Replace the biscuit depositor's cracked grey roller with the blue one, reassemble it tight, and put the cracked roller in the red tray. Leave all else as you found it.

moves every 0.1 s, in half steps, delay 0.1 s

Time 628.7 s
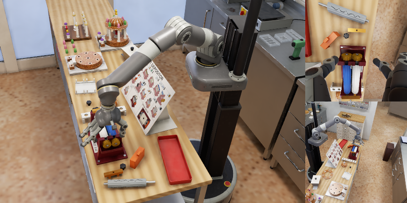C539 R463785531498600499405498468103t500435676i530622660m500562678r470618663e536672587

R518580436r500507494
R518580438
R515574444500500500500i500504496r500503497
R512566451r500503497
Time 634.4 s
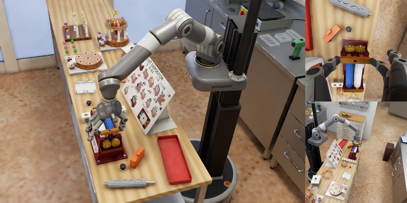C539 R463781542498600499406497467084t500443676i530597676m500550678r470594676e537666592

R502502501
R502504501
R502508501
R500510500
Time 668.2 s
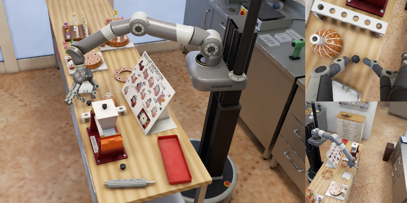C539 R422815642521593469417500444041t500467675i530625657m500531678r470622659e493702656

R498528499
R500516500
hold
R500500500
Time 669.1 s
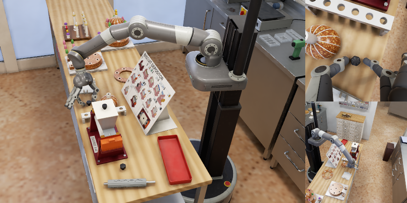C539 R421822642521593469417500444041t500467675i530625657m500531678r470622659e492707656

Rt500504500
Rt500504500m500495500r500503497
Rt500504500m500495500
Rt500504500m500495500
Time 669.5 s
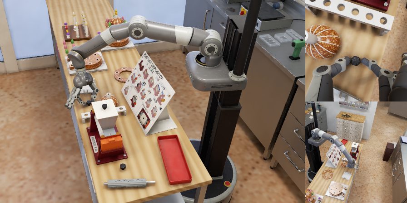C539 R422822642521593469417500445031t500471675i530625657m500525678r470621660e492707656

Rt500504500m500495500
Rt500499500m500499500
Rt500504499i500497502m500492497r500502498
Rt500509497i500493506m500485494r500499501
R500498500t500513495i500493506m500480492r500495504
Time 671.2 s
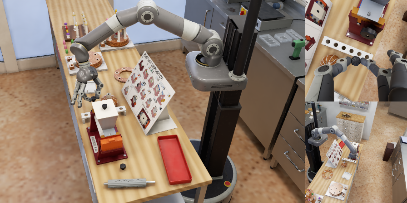C539 R434793616522593470422499438023t500475675i530597675m500521677r470608670e502677642

R534442428501494498500
R534442429500494500500
R532444433498492499500
R531452437499494497500
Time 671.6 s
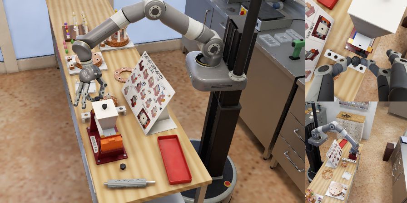C539 R441780600523593472424499435023t500475675i530596676m500521677r470608670e510667635

R520482454501496498500
R509512476
R503524493
R500520500
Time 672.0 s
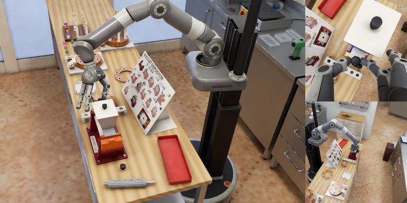C539 R446775589525593473427500432023t500475675i530596676m500521677r470608670e513664631

R499514502
R500510500
hold
hold
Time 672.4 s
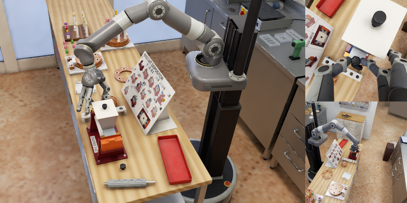C539 R446779589525593473427500432023t500475675i530596676m500521677r470608670e512666631

hold
R501500503
R500502504
R499502504500498500500
R499502502
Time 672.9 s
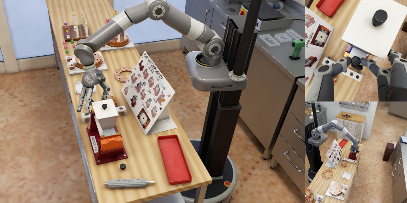C539 R446779590525593472426500432023t500475675i530596676m500521677r470608670e512666631

R500504500
R500506500
R500506500
R500506500
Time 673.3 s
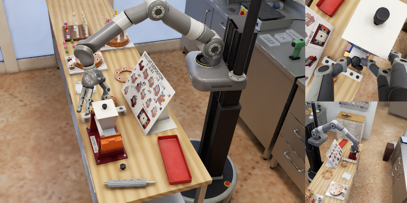C539 R446780590526593473427500432023t500475675i530596676m500521677r470608670e511667631

R500506500
hold
hold
R501500503500528500500e516482498
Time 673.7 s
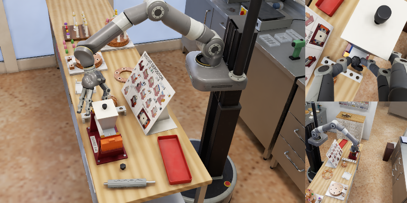C539 R446781590526593473427500432023t500475675i530596676m500521677r470608670e511667631

R503500503500556500500
R505500504500564500500
R505502504500564500500
R505502504500564500500
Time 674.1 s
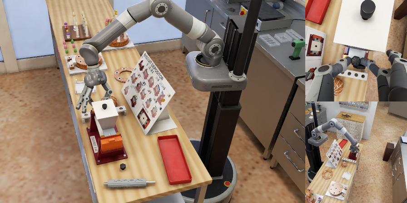C539 R447781590515593466409500459023t500475675i530595676m500521677r470608670e516661631

R506500502500566500500
R506502502500566500500
R506502502500560500500
R504498501500536500500
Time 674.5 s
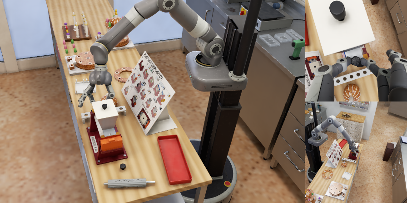C539 R447781590497593462400500508023t500475675i530595676m500521677r470608670e524654629

R502496501
hold
R502494501
hold
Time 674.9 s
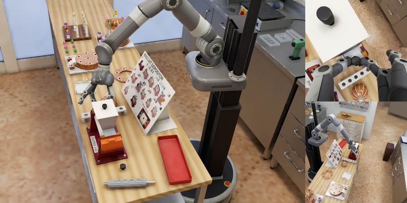C539 R447781590491593463403500524023t500475675i530595676m500521678r470608670e527651628

hold
Rt500509497i500499500m500486495
R500498500t500503499m500495498
Rt500499500i500501500m500501500
R500500500500498500500t500498500i500501500m500502500
R500500500500482500500t500497500m500503500
R498500499500460500500t500496500m500504500
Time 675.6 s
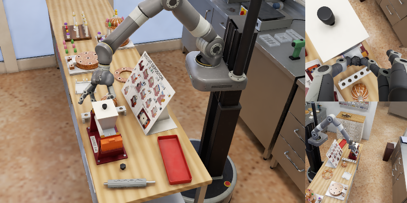C539 R447781590491593463403500523027t500473676i530596676m500523678r470608670e526651628

R494502498500430500500t500495500i500514492m500507500r500508494e460534510
R493502502500414500500i500520488
R488502521501442498500i500520487r500509493
R480500535i500515489r500510492
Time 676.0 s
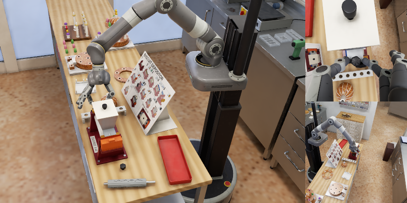C539 R447781590505593463401499483036t500469676i530602673m500528678r470612668e519658631

R459498512i500510492r500508493
R446500479i500507494r500506495
R484504468500500500500
R531500465t500503500r500504497
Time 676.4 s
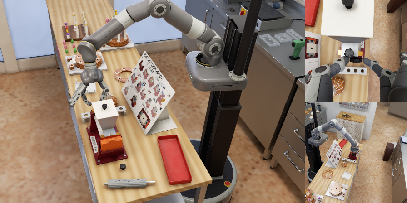C539 R440781593512593464406500467041t500467676i530621660m500531678r470622659e512665632

R525500445t500504500i500501499r500502498
R499500431
R512504451t500511499
R548504493t500517498r500502498
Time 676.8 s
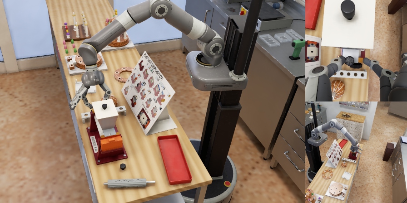C539 R442780586513593465406501466053t500455677i530624657m500531678r470623658e514664629

R576498530t500512498
R572494541t500502500r500503497
R516500530t500498500
R468504528m500493498
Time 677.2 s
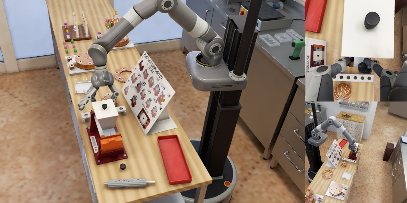C539 R453781587512593464406499467039t500470675i530624657m500533678r470623659e521655631

R479504548m500491498
R508502557m500490498
R490498531t500499500m500485498
R448500495m500482497
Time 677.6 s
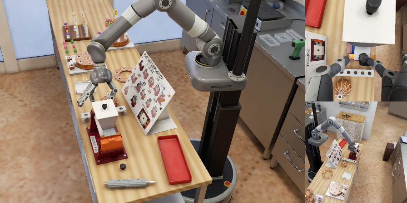C539 R452781596512593464406499467050t500468676i530624657m500542679r470622659e520655635

R422504470m500488497
R429504462m500501500e464552471
R486500471m500505501
R531498465m500506502
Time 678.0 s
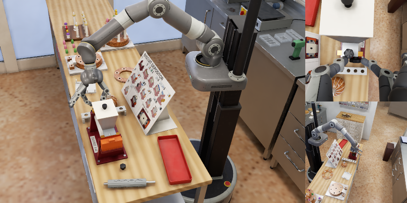C539 R440781593513593465406501467036t500465676i530624657m500524676r470622659e512665632

R521498446t500507499
R492498437t500508499
R511500461t500514498
R549500500t500517498
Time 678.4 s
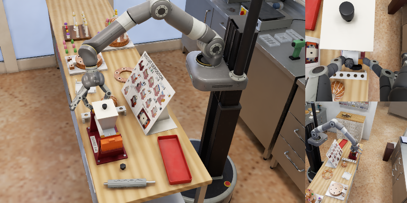C539 R442781585513593465406500467050t500457677i530624657m500530678r470622659e514665628

R576496531t500512498
R570496540t500502500
R516500530t500497501
R469504529t500495500
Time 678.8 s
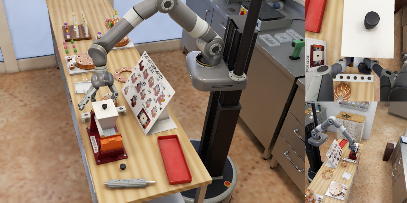C539 R455781588511593464406499467041t500472675i530624657m500537680r470622659e521655631

R479504548t500496500m500492498
R507502559m500491497
R489500534m500486497
R453500499m500482496
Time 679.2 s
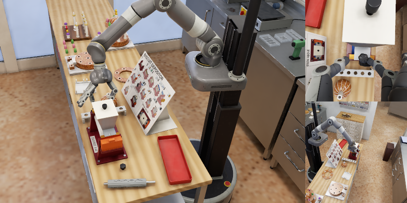C539 R452781596512593464406499467051t500468676i530624657m500542680r470622659e520655634

R454502486m500488497
Rm500500501
R502498501m500504502
Rm500505502
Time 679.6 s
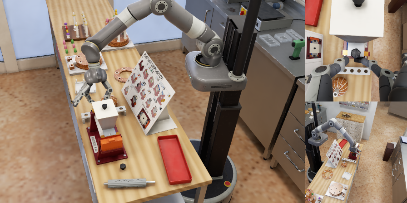C539 R445782595513593465406500467034t500467676i530624657m500525676r470622659e516660634

R493502495
R464502482m500502500
R447500471
R486502471
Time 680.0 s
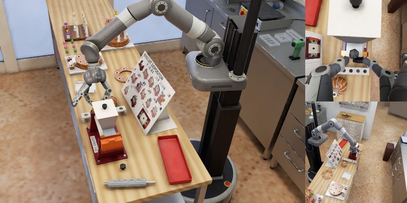C539 R444781594512593464406500467039t500467676i530624657m500529678r470622659e514662633

R528502466t500505500
R523500447t500506500
R499500431
R512502453t500512499
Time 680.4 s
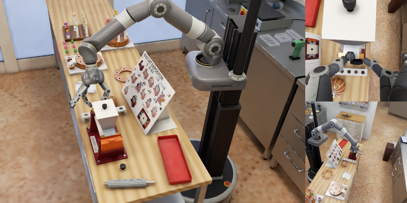C539 R442781590513593465406500466049t500459677i530624657m500531678r470622659e514664631

R547504495t500517498e534460496
R576498530t500513498e544446508
R572496541t500504499
R517500532t500498500
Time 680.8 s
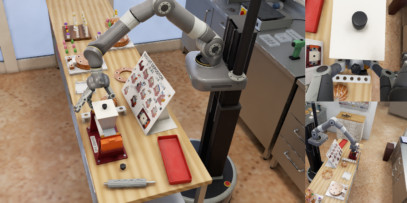C539 R449782585512593465406500467038t500469676i530624657m500531678r470622659e519657629

R469504529t500496500
R479504548t500496500m500491498
R509502555m500490498
R488500532m500485497
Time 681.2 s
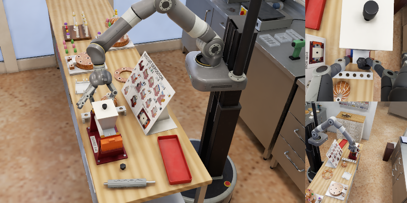C539 R451781592512593464406499467049t500469676i530624657m500541679r470622659e520656632

R448500495m500482497
R422504470m500489498
R431504463m500501500
R486500471m500505501
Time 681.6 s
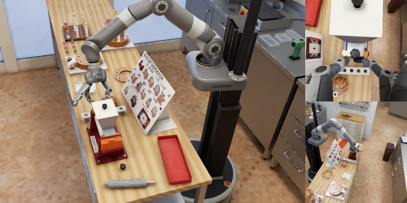C539 R444781595512593464405500467036t500467676i530624657m500526677r470622659e514662632

R530498467
R521498446t500507499m500503501
R493498435t500508499
R511500461t500514498
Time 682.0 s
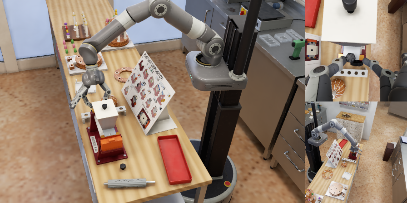C539 R442782589513593465406500466049t500458677i530624657m500530678r470622659e514664630

R549500502t500517498
R576496531t500512498
R570496540t500502500
R516502530t500497500
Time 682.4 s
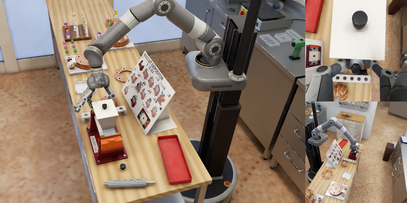C539 R449782585512593465406500467037t500470675i530624657m500530678r470622659e519657630

R472504528t500495501
R481504548m500491498
R508502557m500490498
R488500532m500485497
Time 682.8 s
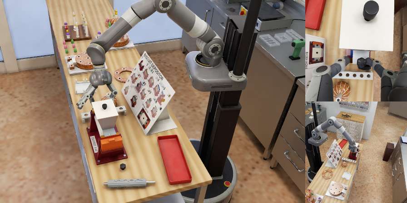C539 R451782590512593464406499466046t500469676i530624657m500538679r470622659e519656633

R448500495m500482497e471536487
R422504470m500488498
R431504463m500500501
R486500471m500505501
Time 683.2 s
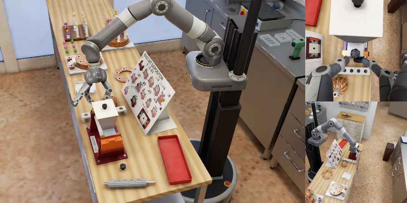C539 R442782594512593464406500467034t500468676i530624657m500525677r470622659e514662632

R528498466
R519498445t500507499
R493498435
R509500461t500514497m500501500
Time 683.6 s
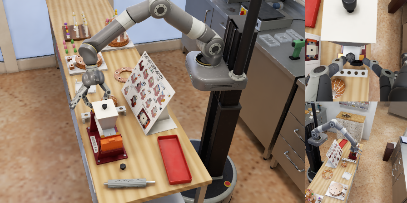C539 R442782589513593465406500466049t500457677i530624657m500530678r470622659e514664630

R540500501t500517497
R538496530t500513497
R512496535t500502500
R492502525t500497501
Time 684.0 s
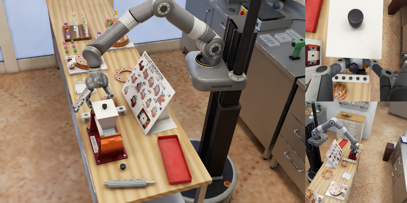C539 R448782586512593464406499467036t500471675i530624657m500530678r470622659e517660629

R492502514t500495501
R499500508
hold
hold
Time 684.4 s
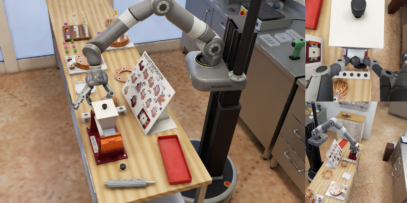C539 R447782590512593464406500467039t500468675i530624657m500530678r470622659e517660631

hold
R494498521
R484498535
R459500512
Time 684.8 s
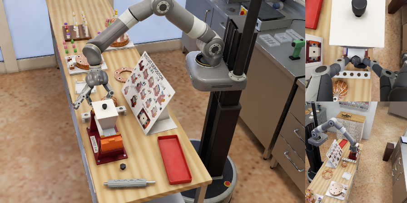C539 R446782592512593464406500467040t500468676i530624657m500530678r470622659e516660632

R444502478
R484502468
R532500463t500503500
R524500445t500504500
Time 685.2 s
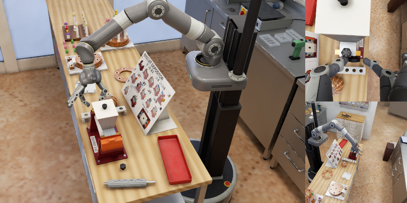C539 R438782593513593465406500467044t500464676i530624657m500530678r470623659e512665632

R498500428
R512502453t500511499
R549504495t500516498
R578498530e546446509
